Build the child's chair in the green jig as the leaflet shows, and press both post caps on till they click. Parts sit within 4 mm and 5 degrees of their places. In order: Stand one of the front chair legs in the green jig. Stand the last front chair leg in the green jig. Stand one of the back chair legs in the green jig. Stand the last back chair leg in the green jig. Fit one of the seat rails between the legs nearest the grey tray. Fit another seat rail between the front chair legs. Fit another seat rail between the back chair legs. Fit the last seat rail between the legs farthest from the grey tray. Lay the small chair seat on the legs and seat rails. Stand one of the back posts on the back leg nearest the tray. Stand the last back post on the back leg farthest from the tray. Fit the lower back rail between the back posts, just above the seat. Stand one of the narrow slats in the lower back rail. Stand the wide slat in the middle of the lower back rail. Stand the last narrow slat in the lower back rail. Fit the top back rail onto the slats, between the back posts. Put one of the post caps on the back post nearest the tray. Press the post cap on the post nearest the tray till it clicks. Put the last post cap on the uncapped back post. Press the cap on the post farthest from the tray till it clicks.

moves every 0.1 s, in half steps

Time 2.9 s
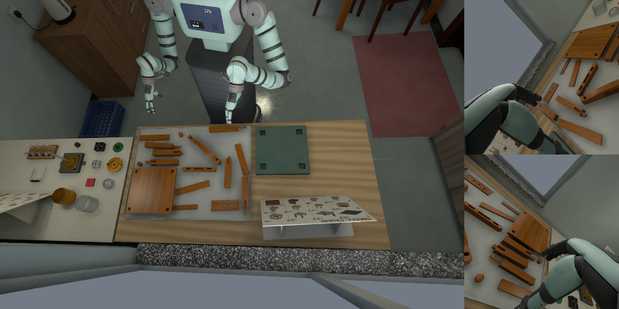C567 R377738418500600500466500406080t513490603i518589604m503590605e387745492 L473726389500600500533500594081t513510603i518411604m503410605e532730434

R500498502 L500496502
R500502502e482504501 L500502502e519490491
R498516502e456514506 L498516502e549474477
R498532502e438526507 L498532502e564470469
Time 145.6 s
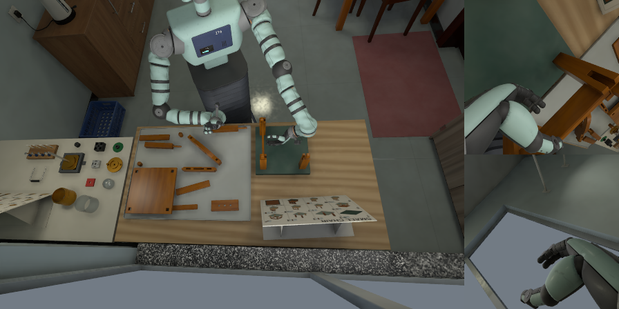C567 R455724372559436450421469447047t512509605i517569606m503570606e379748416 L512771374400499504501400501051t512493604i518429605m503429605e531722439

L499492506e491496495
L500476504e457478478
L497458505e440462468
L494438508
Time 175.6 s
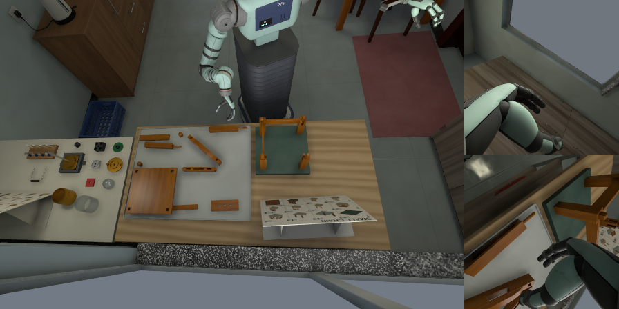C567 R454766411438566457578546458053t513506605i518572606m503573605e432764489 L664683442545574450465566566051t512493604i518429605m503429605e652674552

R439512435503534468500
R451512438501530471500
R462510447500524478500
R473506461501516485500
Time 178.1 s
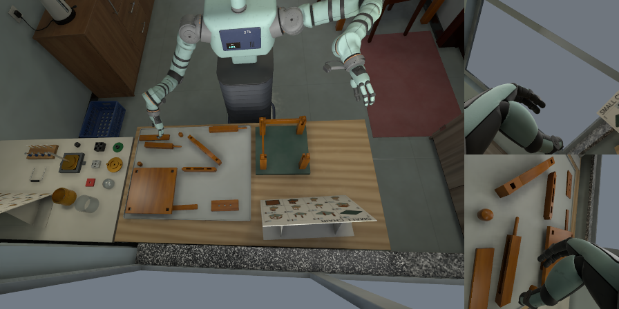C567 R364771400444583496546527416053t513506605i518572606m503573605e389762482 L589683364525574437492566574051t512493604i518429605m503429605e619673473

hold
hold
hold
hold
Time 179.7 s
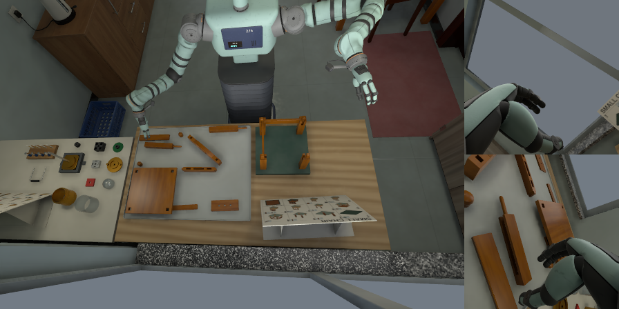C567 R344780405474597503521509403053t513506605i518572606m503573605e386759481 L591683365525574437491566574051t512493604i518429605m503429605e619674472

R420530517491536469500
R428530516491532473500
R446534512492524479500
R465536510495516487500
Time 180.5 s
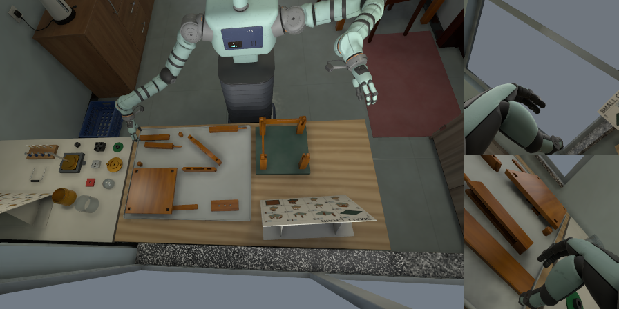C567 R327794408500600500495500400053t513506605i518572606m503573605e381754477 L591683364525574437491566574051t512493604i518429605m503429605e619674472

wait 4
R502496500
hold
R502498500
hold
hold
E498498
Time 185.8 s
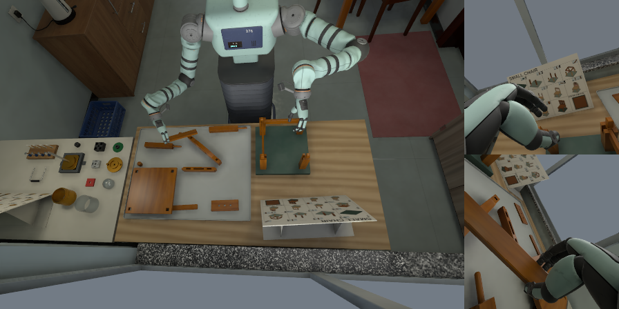C567 R381773387494593463544469416029t514519604i518561605m503562605e403768479 L532720365463592485462499593035t512484604i517437605m503437605e603697433

R600466464479472507500e539508481 L414556502524500531500
R600468464479472507500e538506477 L414556502522500532500
R600468462479472507500e515502484 L412554502522498534500
R599468465481472507500e505498486 L412556502524498533500
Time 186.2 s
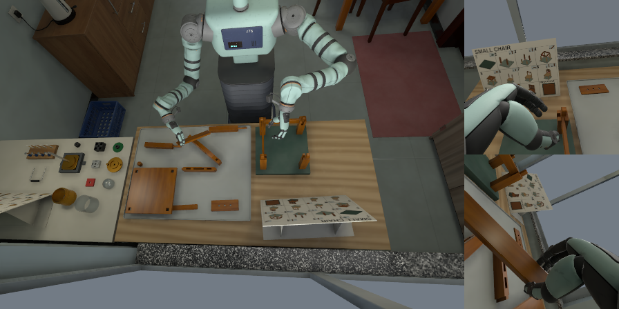C567 R403766377497586449562461432029t514519604i518561605m503562605e409769475 L512733365441581501465473590035t513485604i517437605m503437605e593707425

R599468465481472507500e513498478 L412558500524498533500
R600466464479472507500e504494474 L412558500522498534500
R599468465479472507500e506492472 L414558502522498534500
R597468465479474507500e516490463 L414556502522498534500
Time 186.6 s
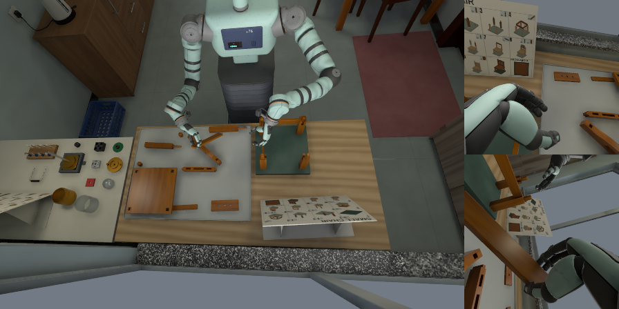C567 R422760370504578438576457450029t514519604i518561605m503562605e411768470 L494744366425565513472451583035t513485604i517437605m503437605e581720420

R595468465481474507500e503486462 L416556501522498532500
R591470466483474506500e503484458 L422552502519498528500
R576474472484478504500 L433542505513498520500
R561478480486484503500 L447532508507498511500
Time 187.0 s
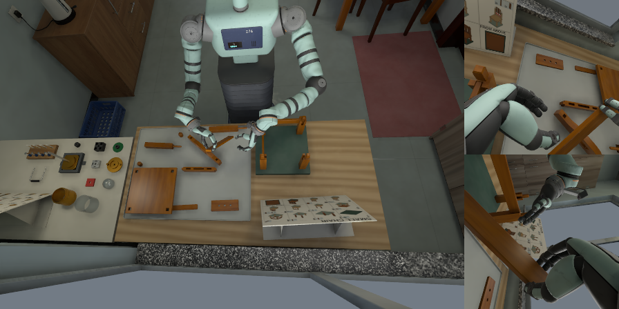C567 R444754361513569429585456473029t514519604i518561605m503562605e414765462 L474756366413545521484434573035t513485604i517437605m503437605e568730420

R544482486490488502500e500488475 L461520509501498506500
R529488491494492501500e483486481 L473510508
R516492496496496501500e485490489 L487504505
Re495496495
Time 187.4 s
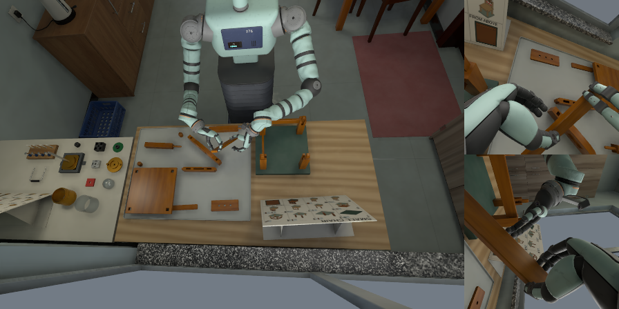C567 R449752359515566427587456479029t514519604i518561605m503561605e412763458 L469759367413544521484433573035t513485604i517437605m503437605e563733420

hold
hold
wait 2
L504498501
hold
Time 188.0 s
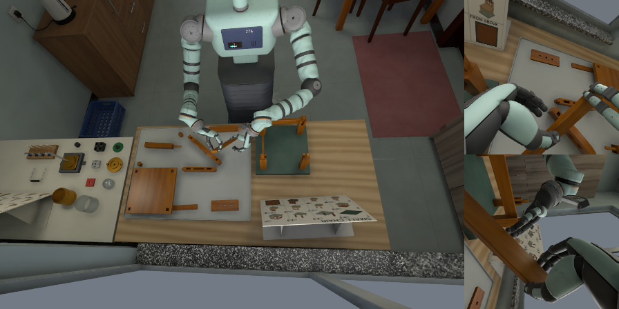C567 R449752359516566427587456479029t514519604i518561605m503561605e412763458 L469759367412544521484434573035t513485604i517437605m503437605e564733420

hold
Rt501529489m501489497
hold
hold
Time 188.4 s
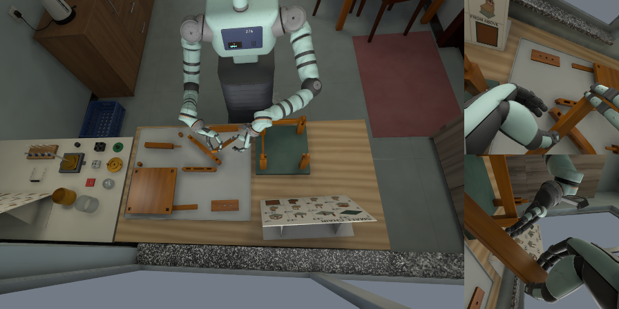C567 R449752359516566427587456479029t513519604i518561605m504562605e412763458 L470759367412544521484434573035t513485604i517437605m503437605e564733420

L488502503498502499500
L474510504496502499500
L466514506
L469514509498500499500
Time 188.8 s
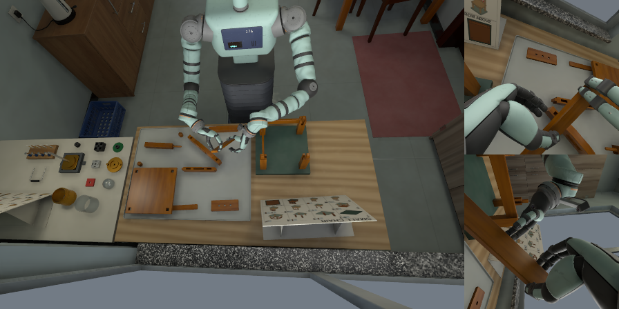C567 R449752359516566427587456479029t512519604i518561605m504562605e412763458 L464762368413545521485435574035t513485604i517437605m503437605e560734420

L474510510
L481506507
Rt504529489i499481495m500488496 L491500504
L499498502
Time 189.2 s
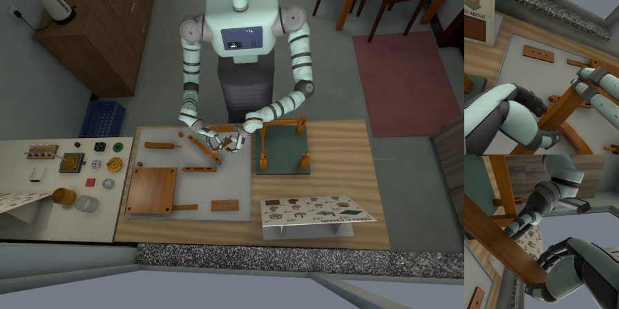C567 R449752359516566427587456479029t513519604i518561605m504562605e412763458 L460764369413545521484436575035t513485604i517437605m503437605e556735420

hold
hold
Lt500498500i500502500m500502500
Lt500495500i500505500m500505500
Li500505500
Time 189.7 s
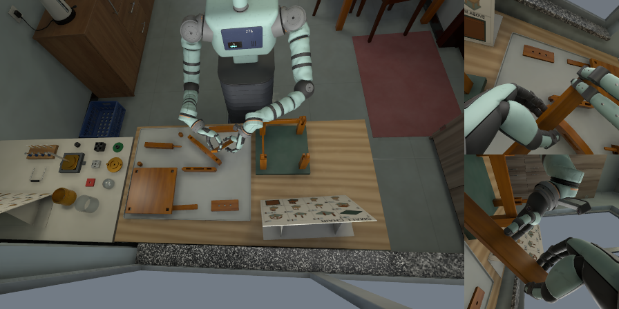C567 R449752359516566427587456479029t513519604i518561605m503562605e412763458 L460764369413545520484436575031t513483604i517439605m503439605e556735420

Lt500496500i500505500m500505500
Lt500496500i500505500m500505500
Li500505500m500505500
Lt500496500i500505500m500505500
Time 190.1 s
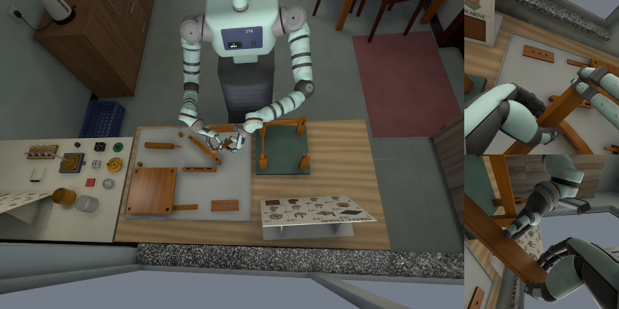C567 R449752359516566427587456479029t513519604i518561605m503562605e412763458 L460764369413545520484436575021t513478604i517445605m504445605e556735420

Lt500496500i500506500m500505500
Lt500496500i500506500m500505500
Lt500496500i500506500m500505500
Lt500496500i500506500m500505500
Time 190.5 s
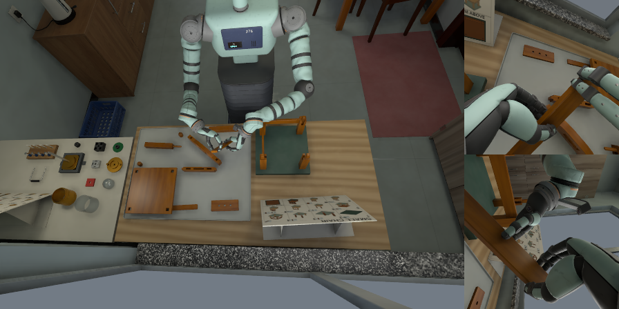C567 R449752359516566427587456479029t513519604i518561605m503562605e412763458 L460764369413545520484436575010t513474604i517452606m504451605e556735420

Lt500496500i500506500m500505500
Lt500501500i500501499m500505500
Lt500497499i500504498m500501499
Lt500492498i500506498m500501499
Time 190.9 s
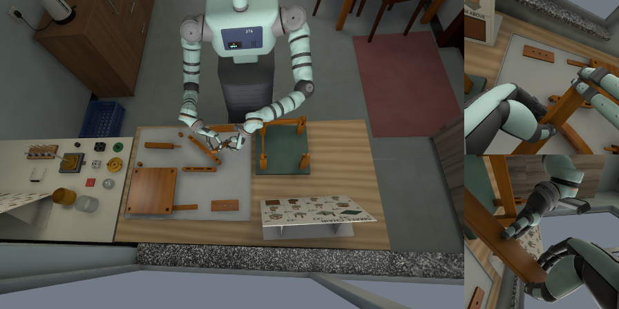C567 R449752359516566427587456479029t513519604i518561605m503562605e412763458 L460764369413545520484436575008t513475605i518454606m503455606e556735420

Lt501487496i500508497m500501498
Lt501487496i499509497m500503498
Lm500504498
hold
Li499510497
hold
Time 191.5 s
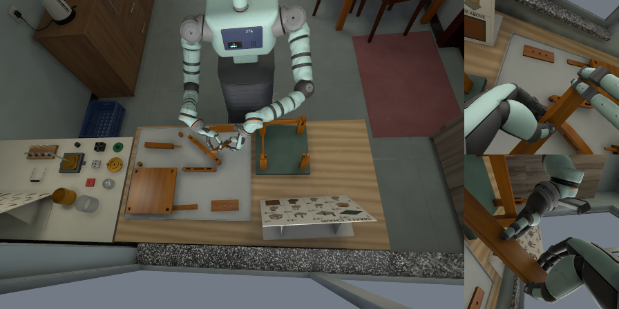C567 R449752359516566427587456479029t513519604i518561605m503562605e412763458 L460764369413545520484436575006t513472604i517455606m503454605e556735420

Rt502524492i499484496m500491497
Rt501509498i500494499m500496499
Rt500499500i500501500m500501500
Rt500499500
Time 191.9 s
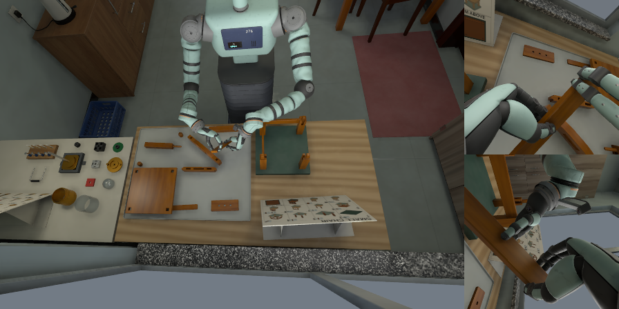C567 R449752359516566427587456479031t514518604i518561605m503562605e412763458 L460764369413545520484436575005t513473604i517455606m503454605e556735420

Rt500499500i500502500m500502500
Rt500499500i500502500m500502500
Rt500495500i500505500m500505500
Rt500488499i500510500m500510500
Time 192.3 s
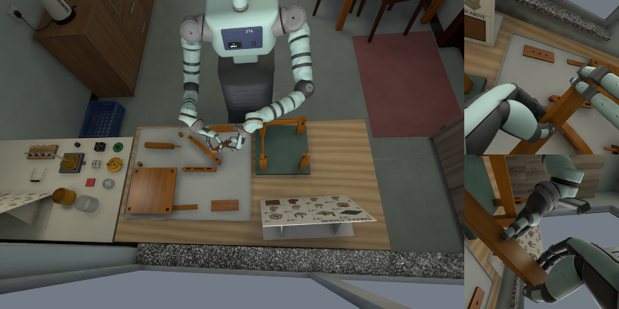C567 R449752359516566427587456479036t513515605i518565605m503565605e412763458 L460764369413545520484436575005t513473604i517455606m503454605e556735420

Rt499490500i500508500m500508500
Rt499494500i500504500m500504500
Rt500499500
hold
R501496504t500501500
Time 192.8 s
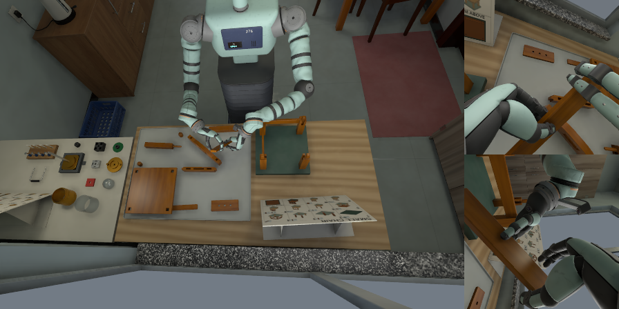C567 R449752359516566427587456479052t513507604i518572605m503572605e412763458 L460764369413545520484436575005t513473604i517455606m503454605e556735420

R499490513
R497480521
R494472528
R493468532
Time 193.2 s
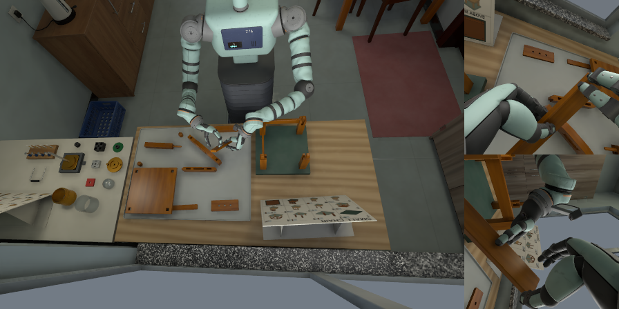C567 R448749363515566427587456479052t513507604i518572605m503572605e410764460 L460764369413545521484436575005t513473604i517455606m503454605e556735420

R497472530
R497480521
R499488513
hold
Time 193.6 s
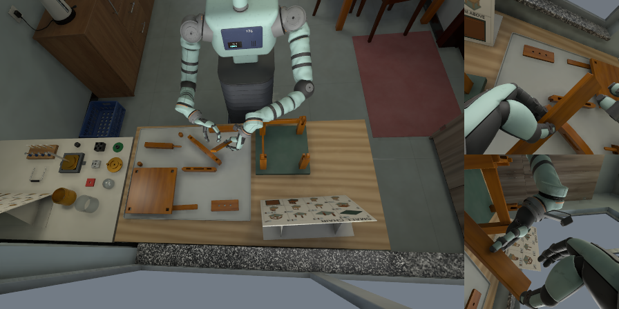C567 R447745367516566427587456479052t513507604i518572605m503572605e407764462 L460764369413545520484436575005t513473604i517455606m503454605e556735420

hold
L506482492498502499500
L514466480497504495500
L523450466494506491500
